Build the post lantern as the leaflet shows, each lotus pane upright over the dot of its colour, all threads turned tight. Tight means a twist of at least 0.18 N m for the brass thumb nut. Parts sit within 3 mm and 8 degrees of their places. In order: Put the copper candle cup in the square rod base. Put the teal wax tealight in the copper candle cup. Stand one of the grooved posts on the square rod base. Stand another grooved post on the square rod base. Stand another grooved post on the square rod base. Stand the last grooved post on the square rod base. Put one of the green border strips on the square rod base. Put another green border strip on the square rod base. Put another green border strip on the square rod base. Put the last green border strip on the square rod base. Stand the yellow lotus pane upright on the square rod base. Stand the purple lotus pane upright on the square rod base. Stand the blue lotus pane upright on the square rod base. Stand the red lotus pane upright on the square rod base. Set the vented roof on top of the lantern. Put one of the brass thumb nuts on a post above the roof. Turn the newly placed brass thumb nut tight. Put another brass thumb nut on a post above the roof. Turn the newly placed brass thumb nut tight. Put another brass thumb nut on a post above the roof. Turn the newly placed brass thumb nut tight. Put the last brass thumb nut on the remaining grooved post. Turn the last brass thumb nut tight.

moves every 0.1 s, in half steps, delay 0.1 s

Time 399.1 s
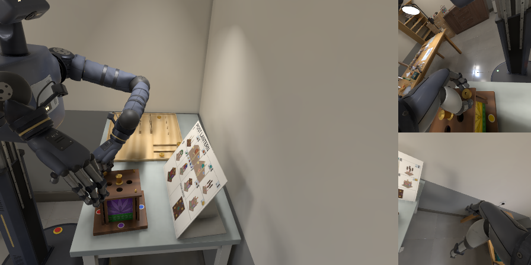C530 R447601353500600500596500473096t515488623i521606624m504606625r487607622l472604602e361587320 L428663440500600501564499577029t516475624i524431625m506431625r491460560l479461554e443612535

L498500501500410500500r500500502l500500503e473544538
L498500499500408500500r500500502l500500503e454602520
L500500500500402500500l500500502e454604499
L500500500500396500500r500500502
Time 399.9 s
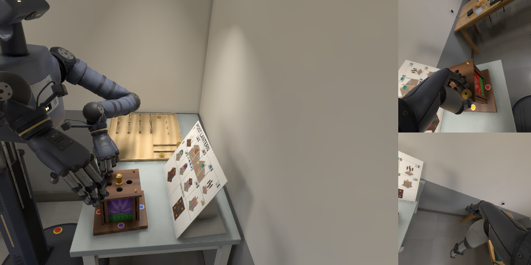C530 R447601353500600500596500473096t515488623i521606624m504606625r487607622l472604602e361587320 L428663440498600499438499579026t515473624i524433625m506433625r490460565l478461559e431636534

L500500500502480499500t500496499i500501500m500501500
L501502502t501490497i499504499m500503499r500499498l501500497
Lt501484495i499507498m500507497r500500497
Li499506498
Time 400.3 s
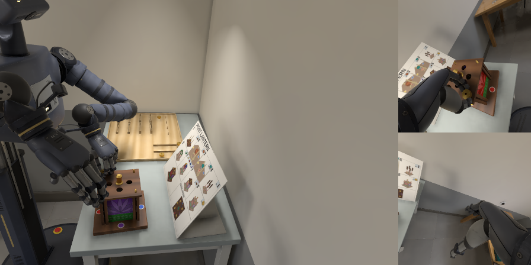C530 R447601353500600500596500473096t515488623i521606624m504606625r487607622l472604602e361587320 L428663440499600499416500554020t515471624i523436625m506435625r490460565l479461559e430640528

L500500500502500499500t501485496i499506499m499507498r500500497l501500498
Li499506499r500500497l500500498
Ll500500498
L502500499500524500500r500500497l500500498
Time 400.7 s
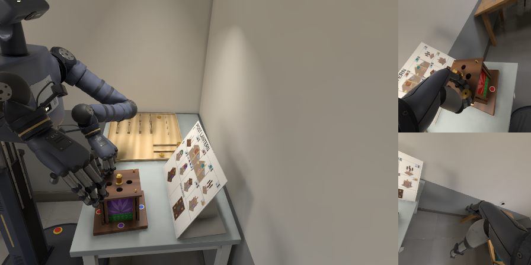C530 R447601353500600500596500473096t515488623i521606624m504606625r487607622l472604602e361587320 L428663440499600500416500554018t515469624i523437625m506436625r491460561l479461555e430640527

L502502499500566500500l500499498
L501502502500596500500
L501500502498606501500t500485495i500505498r499499498l500499498e520432571
L502500501499606502500
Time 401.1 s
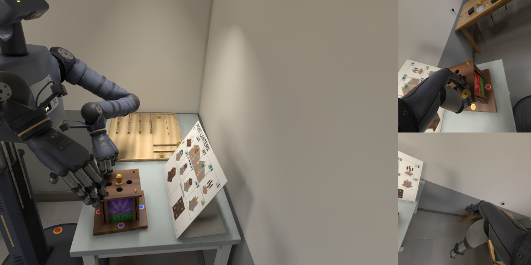C530 R447601353500600500596500473096t515488623i521606624m504606625r487607622l472604602e361587320 L428663440500600501445499583017t516469624i523438625m505437625r491460559l479460553e432634537

L500500500499604502500e533418523
L499500498496598501500t499486495r500499499l500499499e541404500
L502500499496592501500
L502500499498590501500
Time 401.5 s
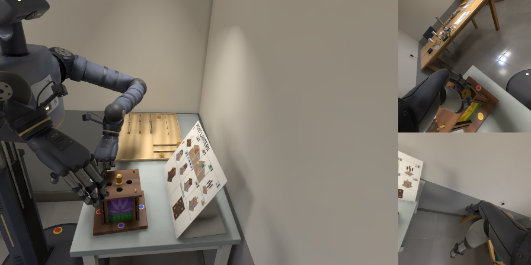C530 R447601353500600500596500473096t515488623i521606624m504606625r487607622l472604602e361587320 L428663440500600501509499600017t516469624i524438625m505437625r490459557l478459552e439616543

L501500498498596501500t498486496r500498499
L501500498499604502500
L499500498501608502500
L499500496500608500500e514488403
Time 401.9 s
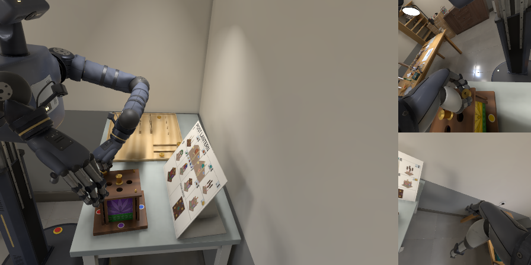C530 R447601354500600500596500473096t515488623i521606624m504606625r487607622l472604602e361587320 L428663441500600500578500563017t516469624i524437625m505436625r490457556l478458551e443613531

L499500496500608500500
L498500499500600500500t498489497i499504499m500505498
L498500499501568502500t499497499i500502499m500502499
Lt500501500i500499500m500499500
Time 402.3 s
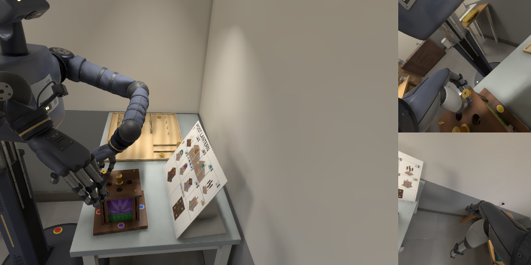C530 R447601353500600500596500473096t515488623i521606624m504606625r487607622l472604602e361587320 L428663440500600499600500490017t516469624i524437625m505436625r490457556l478458551e445611512

L498500499500470500500t500502500i500498500m500498500e502500524
L498500501500420500500t499503500i500496500m500496500
L499498502500398500500
L499500502500394500500e490508598
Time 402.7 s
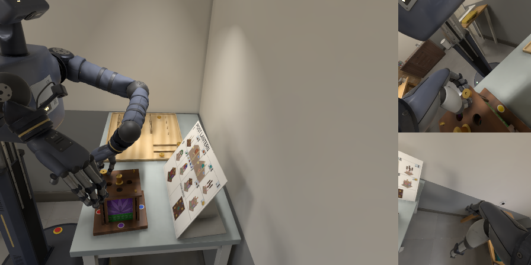C530 R447601353500600500596500473096t515488623i521606624m504606625r487607622l472604602e361587320 L428663440500600500600500497022t516472624i524435625m505435625r490457556l478458551e445612515

L498500501500394500500t500501500r500501501l500501501
L500500500500396500500t500501500r500501502
L500500500500402500500t500502500i500499500m500499500r500501504l500501504
L498500501498408501500r500501503l500501503
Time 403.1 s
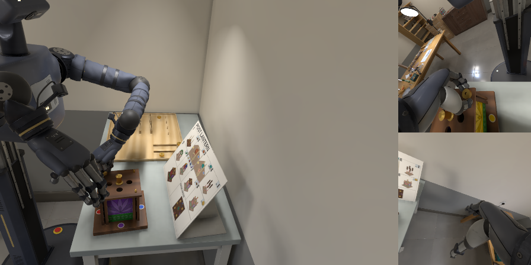C530 R447601353500600500596500473096t515488623i521606624m504606625r487607622l472604602e361587320 L428663440500600501566500575026t516473624i524433625m505432625r490458557l478459552e443612535

L496498501498410501500i500498501m501499501r500501506l501501505e474536542
L496498501500408500500l501501504e456592522
L500500500500402500500t499501500r500501505l501501504e454602499
L502502499500396500500r500500502l500500502
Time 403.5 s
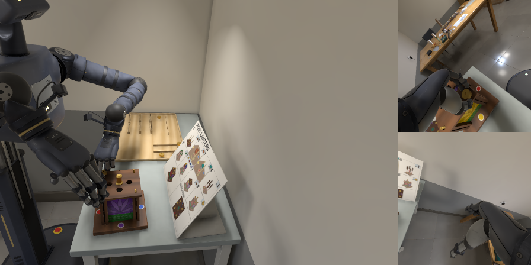C530 R447601353500600500596500473096t515488623i521606624m504606625r487607622l472604602e361587320 L428663440499600500512500599029t516475624i524431625m506431625r490459562l478460556e437621543

L501500498502394499500t499496501i500506500m500505500r500500502l500500502
L499500498502394499500
L499500498501410498500i500506500m500506500
L500500500501446498500t500498499i499502499m500502499
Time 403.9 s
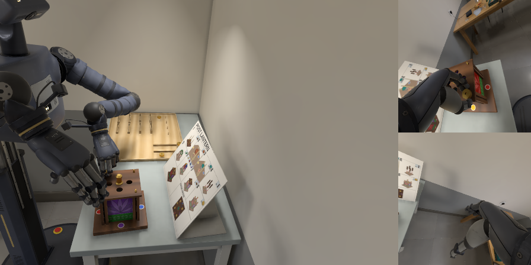C530 R447601353500600500596500473096t515488623i521606624m504606625r487607622l472604602e361587320 L428663440498600499432499573023t515473625i524435626m506434626r490459566l479461560e431636535

L501500502502498499500t501492498i499504499m500504498r500500499l500500499
L499502502502554499500t502485496i499506498m500506497r500500497l501500497
L499500502502592499500t502485496i499507498m500506498
L501500502500606500500t501484495i499507498m499507497r500500497l501499497
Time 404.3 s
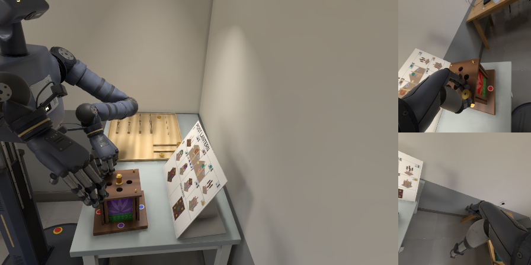C530 R447601353500600500596500473096t515488623i521606624m504606625r487607622l472604602e361587320 L428663440499600500428500570019t515471624i524438625m506436625r490459565l479461559e431637533

L500500500498606501500t500485495m499508497r500500497l501500497
L500500500498604501500e534418526
L500500500498600501500r500500497l500500498e546396501
L502498499498594501500t499485496i499507498r500500497l500500498
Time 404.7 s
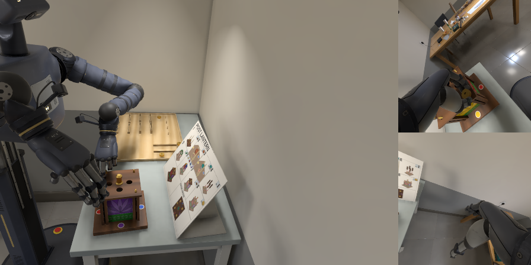C530 R447601353500600500596500473096t515488623i521606624m504606625r487607622l472604602e361587320 L428663440500600501498499600017t516469624i524438625m505437625r490460561l480461555e436623543

L502498499498590501500
L502500499499596502500r499499498l500499498
L499500498501604502500t498486496m501507498r499499498
L499500498500608500500t498488496i499506498m501506498e519494413
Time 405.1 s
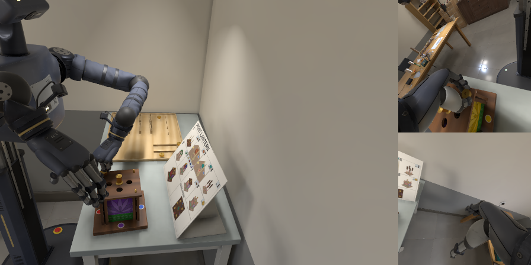C530 R447601353500600500596500473096t515488623i521606624m504606625r487607622l472604602e361587320 L428663440500600500555500584017t516469624i524438625m505437625r491460558l479461553e442613536

L499500498498608501500t498490497r500499499l500499499
L499498498501608502500t498491497i499504498m500505498
L499498498500604500500t498493498i499503499m500504499e506482403
L499498498500574500500t499497500i500501500m500501500
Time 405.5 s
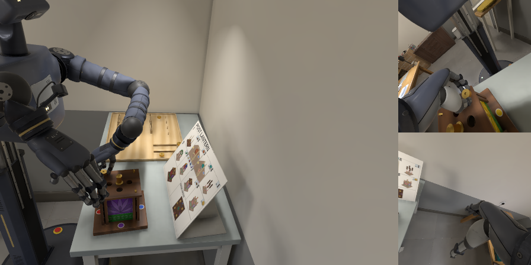C530 R447601353500600500596500473096t515488623i521606624m504606625r487607622l472604602e361587320 L428663440500600500599501510018t515470624i524438625m506436625r490458557l478459551e445612517

L498498499t500501500i500500501m500499500r500501500l500501501
L498500501500474500500t500502500i500499500m500498500
L498500501500426500500t500503500i500497500m500497500e500510562
L499500502501402502500t500503500i500496500m500496500
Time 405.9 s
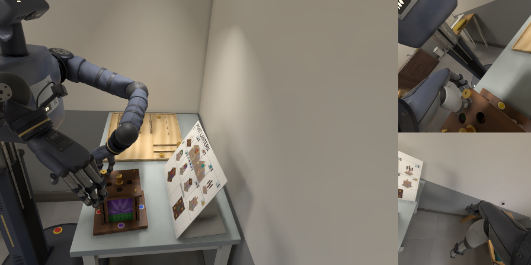C530 R447601353500600500596500473096t515488623i521606624m504606625r487607622l472604602e361587320 L428663440500600499599500488021t515472625i525436626m506435625r490459557l478460552e445611511

L501500502501394502500t500504500i499495500r500501502l501501502
L501500502500394500500t500502500m500498500r500501506l501502503e487504594
L498498501500396500500l501501505
L498498501500400500500
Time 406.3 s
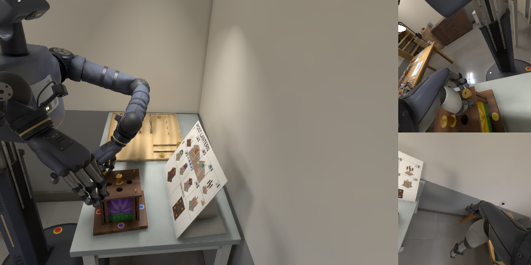C530 R447601353500600500596500473096t515488623i521606624m504606625r487607622l472604602e361587320 L428663440500600500580500560029t515475625i524431626m506431625r490460559l479461554e444613530

L498500501498408501500r500500502
L498500501498412501500r500500502l500500502e474534542
L496500499501408502500r500500502e457590524
L498500501500402500500r500500502l500500502e453602502
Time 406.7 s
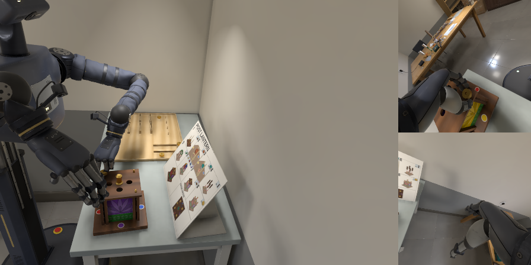C530 R447601353500600500596500473096t515488623i521606624m504606625r487607622l472604602e361587320 L428663440500600500522500597030t515475625i524430626m506431625r490460564l479461558e440614543

L500500500502398499500
L501500498502394499500t500497500i500503500m500502500
L501500498502392499500t500494499i500503499m500503499r500499500
L500500500501408498500t500498500i500502500m500502500r500499501
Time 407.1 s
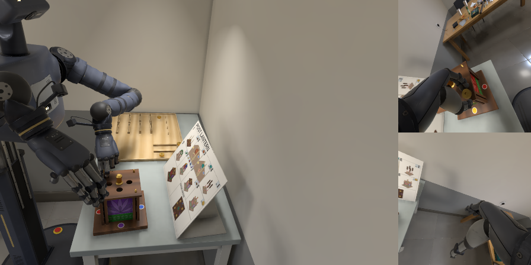C530 R447601354500600500596500473096t515488623i521606624m504606625r487607622l472604602e361587320 L428663440498600500450499586029t515475625i524431626m506431625r490460566l479461560e432632539

L498500501501444498500t500499500
L498500501502474499500t501494498i500503499m500503499r500500499l500500499
Lt501487497i499507499m500506498r500500497l501500497
Lt502483495i499508498m500507497
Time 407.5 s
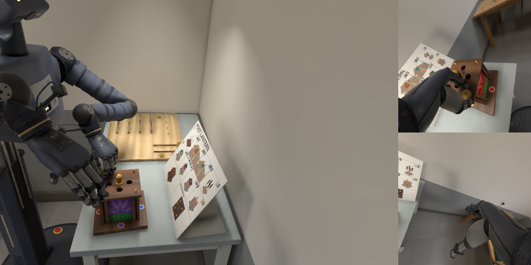C530 R447601353500600500596500473096t515488623i521606624m504606625r487607622l472604602e361587320 L428663440499600499416500554024t515472624i524434625m506434625r490459566l479461560e430640528

Lr500500497l501499497
Lt501484495i499506498m499507498r500500497l501500497
L502500499502516499500
L502502499500556500500r500500497l500500498
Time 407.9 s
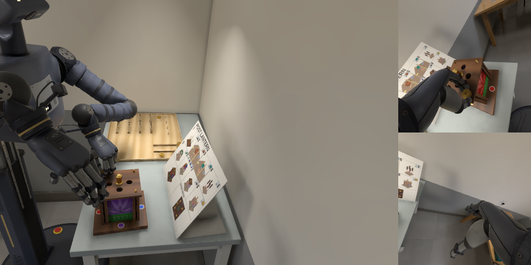C530 R447601353500600500596500473096t515488623i521606624m504606625r487607622l472604602e361587320 L428663440499600500416500555018t515470624i523437625m506436624r490460561l479461555e430640528

L502502499500592500500m500505498r500500497l500500498
L502500501498606501500
L502500499498606501500r500499498l500499498
L499502498498604501500e532422529
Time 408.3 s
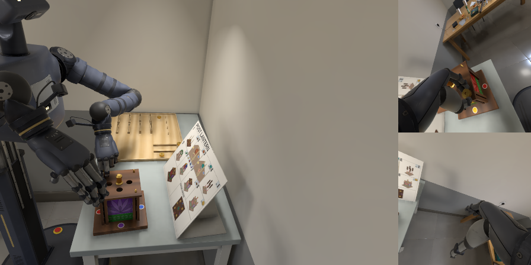C530 R447601354500600500596500473096t515488623i521606624m504606625r487607622l472604602e361587320 L428663440500600501468499595018t516469624i523436625m506437624r491460559l479461553e433631540

L499500498499602502500e545400505
L501500498499594502500r499499499l500499499e539418482
L501500498497590503500
L499500498498594501500
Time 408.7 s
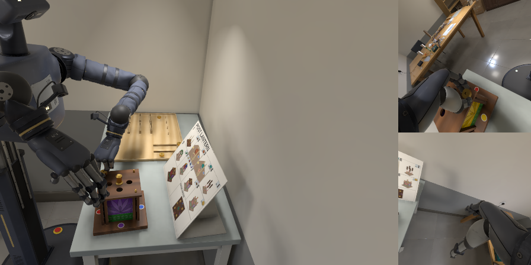C530 R447601353500600500596500473096t515488623i521606624m504606625r487607622l472604602e361587320 L428663440500600501539499592018t516469624i523436625m506437624r490459557l479459551e440613541

L498500499498602501500i499507498r500499499l500499499
L498500499499606502500
L498500499501606502500
L498500499500606500500t499485495r500499499e512486402
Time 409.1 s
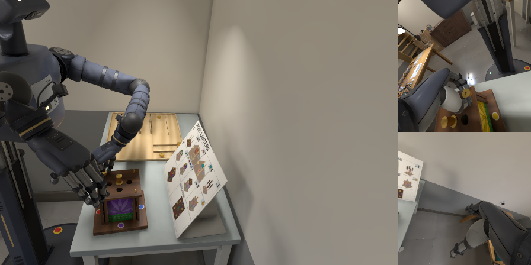C530 R447601353500600500596500473096t515488623i521606624m504606625r487607622l472604602e361587320 L428663440499600499591501541018t516469624i523436625m506437624r490458556l478458551e444613527

L498500499500606500500t499487497i499506499m500504499
L498500501500578500500t500495499i500503500m500502500
L496500501500536500500t500501500i500499500m500499500r500501500
L496500501502480499500t500502500i500498500m500498500
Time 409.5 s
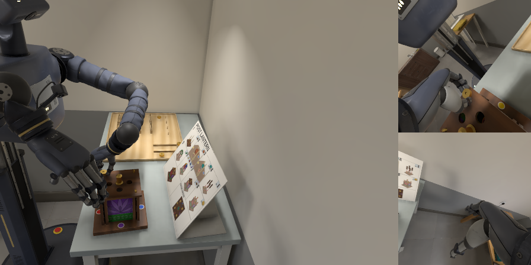C530 R447601353500600500596500473096t515488623i521606624m504606625r487607622l472604602e361587320 L428663440499600499598501479019t516470624i523436625m506437625r490457556l478458550e445611509

L499500502502428499500t500503500i500497500m500496500e500508558
L501500504500400500500m500497500
L499500504500394500500i500499500
L499500502500394500500t500501500m500499500r500500503l500502502e487504594
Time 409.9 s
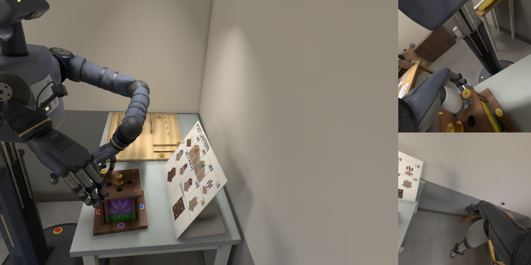C530 R447601353500600500596500473096t515488623i521606624m504606625r487607622l472604602e361587320 L428663440500600500595500531025t516473624i523433625m506434624r490458556l478458550e445612519

L500500500500394500500t500502500i500499500m500498501r500501504l501502505
L500500500498398501500t499502500i500498500r500502508l500501504
L498500501498406501500r500501506l500501503
L496498501498410501500m500499500l500501504e476528543
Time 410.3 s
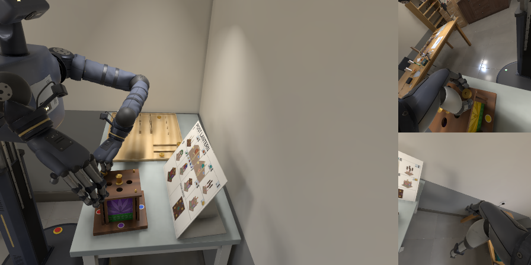C530 R447601353500600500596500473096t515488623i521606624m504606625r487607622l472604602e361587320 L428663440500600500547500589028t515475624i523432625m506432625r490460562l478460555e442612537

L498498499500408500500r500500502l501501504e459584525
L500500500500404500500r500500502l501500504e453602504
L502500499500398500500
L500500500500394500500t500496500i500504500m500505500
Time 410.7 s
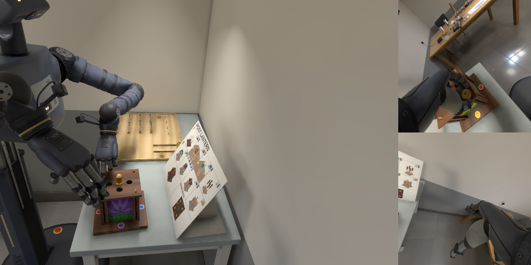C530 R447601353500600500596500473096t515488623i521606624m504606625r487607622l472604602e361587320 L428663440499600500479500598029t515475624i523431625m506431625r490460565l479461559e435625543

L499500498501394498500
L499498498501404498500t500496500i500504500
L499498498502438499500t500497500i500504500m500503500
L500500500502486499500t500496499i500501499m500502499l500500499
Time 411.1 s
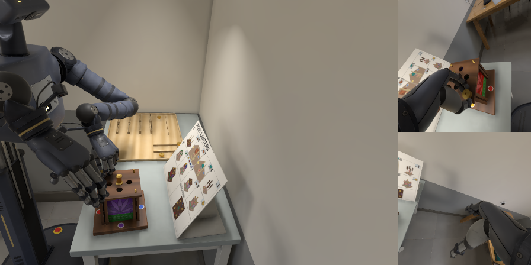C530 R447601353500600500596500473096t515488623i521606624m504606625r487607622l472604602e361587320 L428663440499600499420500559022t515472624i523435625m506436625r490460566l479461560e430639531

L501502502502544499500t501490498i500503499m500505498r500500497l500500497
L501502504502586499500t502484495i499505498m500507497
L501502504499604498500r500500497
L502500501498606501500t499485495i499506498m500508497r500500497l501499498
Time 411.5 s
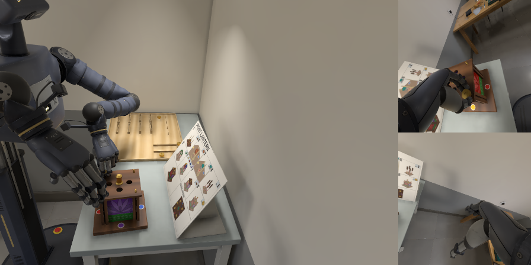C530 R447601353500600500596500473096t515488623i521606624m504606625r487607622l472604602e361587320 L428663440499600501448499585017t517469624i523437624m506437625r490460563l479461557e431635536

L502500499498604501500t498487496l501499498e531422531
L502500499498602501500i499507498r500500497l501499498e545398507
L502500499498596501500r500500497l500500498e541412483
L504500499499590502500
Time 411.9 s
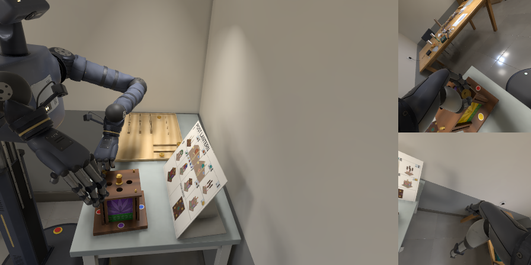C530 R447601353500600500596500473096t515488623i521606624m504606625r487607622l472604602e361587320 L428663440500600501513499599017t517469624i523438624m506437625r490460561l479460555e438618543

L502500499499594502500t498486496r500499497l500500498
L502500499498602501500
L501500498498606501500
L501500498498608501500t497486496i500506499r499499499l500499499
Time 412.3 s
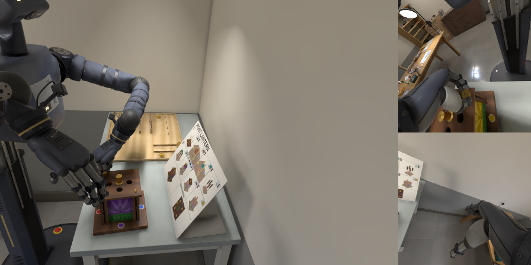C530 R447601353500600500596500473096t515488623i521606624m504606625r487607622l472604602e361587320 L428663441500600500580500560017t517469624i523438624m506437625r491459557l479460552e443613533

L499500498500608500500e511488400
L499498496500608500500t497488496i499505498
L499498496501582502500t499494498i499502499m500503499
L499500496501542502500t501500500i499499500m500499500r501500500l500501501
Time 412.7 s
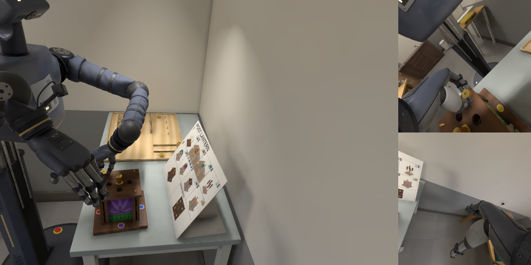C530 R447601353500600500596500473096t515488623i521606624m504606625r487607622l472604602e361587320 L428663440500600499599500487017t517470624i524438624m506437625r490458557l478459552e445611513

L498500499500486500500t500502500i500498500m500498500e502498508
L498500501500432500500t499503500i500497500m500497500
L498500501500404500500t498503500i500497500m500497500
L499500502501396502500e492510595
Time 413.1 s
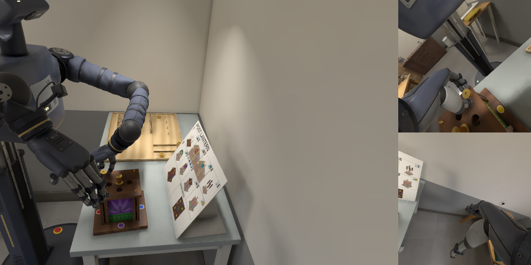C530 R447601353500600500596500473096t515488623i521606624m504606625r487607622l472604602e361587320 L428663440500600500599500511023t517472624i523435625m506434625r491458557l478460553e445612514

L501498502501394502500m500498500r500501502l501500501
L500498500500394500500t499502500i500499500m500498500r499501504l501501502
L498498499500400500500i500498500l501502503
L498500501498406501500r499499505l501502503
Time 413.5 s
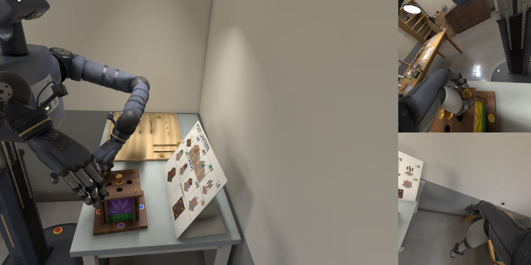C530 R447601353500600500596500473096t515488623i521606624m504606625r487607622l472604602e361587320 L428663440500600501570500572027t517474624i523433625m506432625r491459559l479460554e443613533

L498500501498410501500t499501500r500500505l500501503e477522547
L496500501500410500500r500501505e461578527
L498500501500404500500r500501503e452602506
L500500500500398500500l500500501
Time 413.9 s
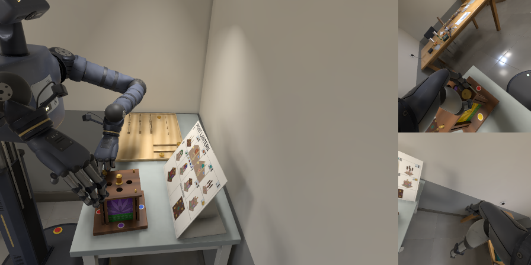C530 R447601353500600500596500473096t515488623i521606624m504606625r487607622l472604602e361587320 L428663440499600500499500600029t516475624i523431625m506431625r490460565l479462557e437619543

L501500498502394499500t500496500i500503500m500504500l500499502
L499500498502394499500
L499498498501402498500m500504500
L500500500501434498500t500497500i500503500m500504500
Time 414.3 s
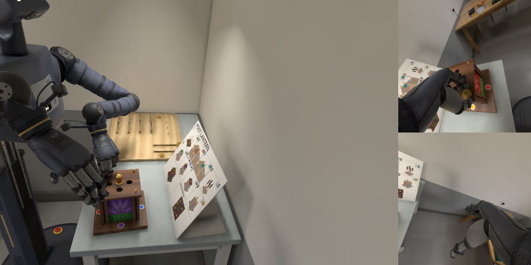C530 R447601353500600500596500473096t515488623i521606624m504606625r487607622l472604602e361587320 L428663440498600499436500577024t515473624i523433625m506434625r490460566l478461559e431635536

L500500500502470499500t499500500
Lt500502500i500503500m500499500
L499502502502498499500t500497499i500499500m500501499
Lt501492498i500501499m500504498r500500497l501500498
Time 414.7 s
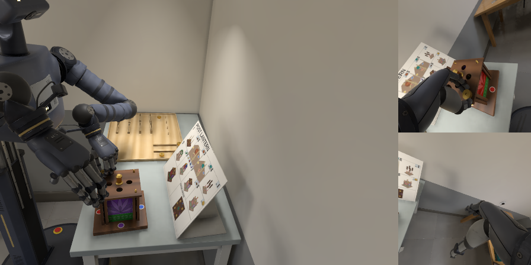C530 R447601353500600500596500473096t515488623i521606624m504606625r487607622l472604602e361587320 L428663440499600499416500554022t515473624i523436625m506436625r490460566l478461559e429640528

Lm500504499
Li500502500r500500497l501500497
Lt500493499i500503500m500504499r500500497l501500497
L500500500500526500500r500500497
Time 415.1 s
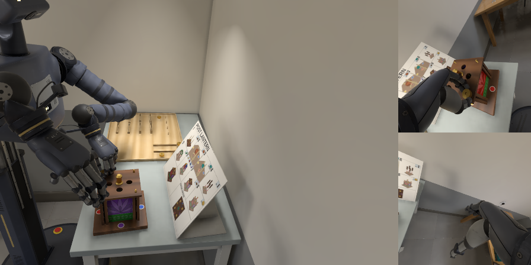C530 R447601353500600500596500473096t515488623i521606624m504606625r487607622l472604602e361587320 L428663440500600499416500554020t515470624i524435625m506436625r490460563l479461557e429641528

L500500500500566500500r500500497l500500498
L500500500500592500500r500500497l500500498
L500500500500600500500t499494499i499501500l500500498
L502500501498600501500r500499498l500499498
